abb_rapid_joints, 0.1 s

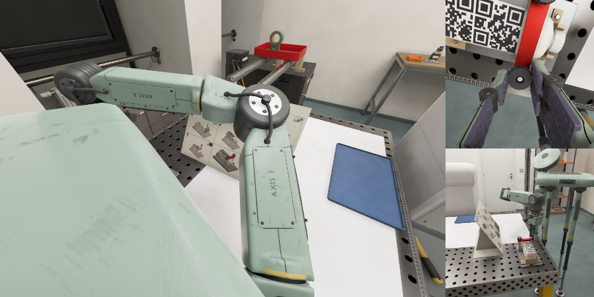R joints -43 114 -83 93 -66 95 104, 196 512 124, 0 0 -100, 56 -83 0, 28. Torso joints 606. Base. Head 52 41. Camera 207 66 493, 46 59 -66, 79 -62 0
MoveAbsJ [-43.1,113.6,-83.0,92.7,-66.1,95.1,104.1], vmax, fine, tool0;
g_MoveTo 27.9;
Set_torso [606.0];
Set_base [0.0,0.0,0.0];
Set_head [52.0,41.5];

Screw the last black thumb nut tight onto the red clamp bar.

MoveAbsJ [-42.9,113.8,-83.2,92.6,-65.8,95.1,105.7], vmax, fine, tool0;
g_MoveTo 13.7;
Set_base [-0.2,0.1,0.0];
